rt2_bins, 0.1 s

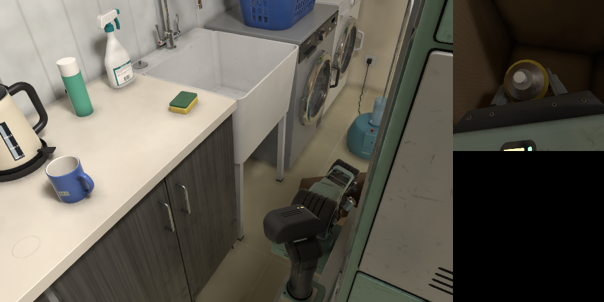R 205 -779 117, -32 -57 -76, -88 48 1, 62. Camera 48 571 1510, 43 -65 -63, -85 -52 -5

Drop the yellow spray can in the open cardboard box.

0 128 128 128 128 128 128 52
